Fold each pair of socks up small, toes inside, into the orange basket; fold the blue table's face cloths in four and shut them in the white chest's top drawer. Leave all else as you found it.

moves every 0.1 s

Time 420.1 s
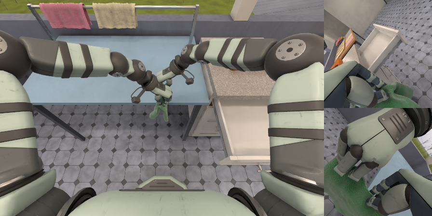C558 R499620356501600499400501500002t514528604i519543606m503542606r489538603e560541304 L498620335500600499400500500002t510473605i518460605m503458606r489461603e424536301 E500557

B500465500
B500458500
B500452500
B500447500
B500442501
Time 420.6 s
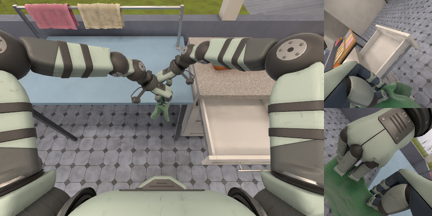C558 R498620356501600500400501500002t514528604i519543606m503542606r489538603e558541305 L498620335500600499400500500002t510473605i518460605m503458606r489461603e421536301 E500557

B500438501
B500434500
B500434500
B500432500
B500432500
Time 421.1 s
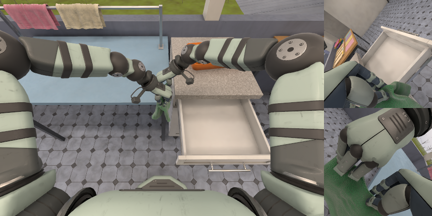C558 R498620356500600500400500500002t514528604i519543606m503542606r489538603e556541305 L498620335500600499400500500002t510473605i518460605m503458606r489461603e420536301 E500557

B500432500
B500435500
B500438500
B500442501
B500446501
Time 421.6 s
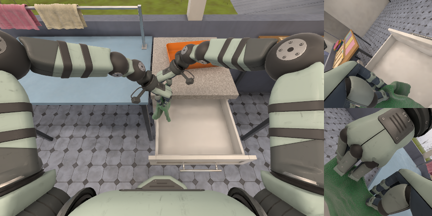C558 R498620356500600500400500500002t514528604i519543606m503542606r489538603e556541305 L497620335500600499400500500002t510473605i518460605m503458606r489461603e420536301 E500557

B500452500
B500459500
B500466500
B500473500
B500481500
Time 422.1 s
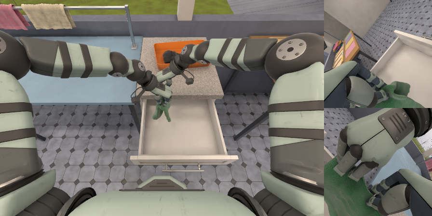C558 R498620356500600500400500500002t514528604i519543606m503542606r489538603e558541305 L497620335500600499400500500002t510473605i518460605m503458606r489461603e422536301 E500557

B500489500
hold
hold
hold
hold
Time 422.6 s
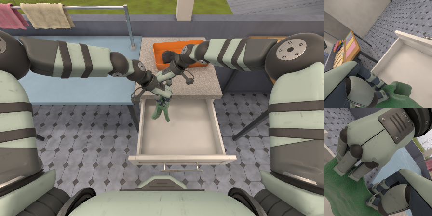C558 R498620356501600500400501500002t514528604i519543606m503542606r489538603e561541305 L498620335500600499400500500002t510473605i518460605m503458606r489461603e424536301 E500557

hold
hold
hold
hold
hold
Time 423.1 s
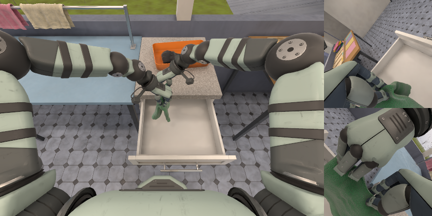C558 R498620356500600500400500500002t514528604i519543606m503542606r489538603e560541305 L498620335500600499400500500002t510473605i518460605m503458606r489461603e424536301 E500557

R500499499500500500500
hold
hold
L500499499
hold
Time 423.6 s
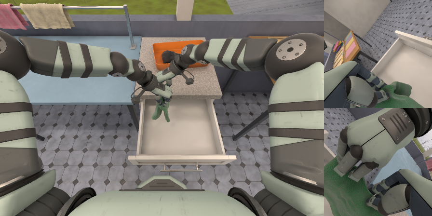C558 R498620356500600499400500500002t514528604i519543606m503542606r489538603e560541305 L498620335500600499400500500002t510473605i518460605m503458606r489461603e424536301 E500557

hold
hold
hold
hold
hold
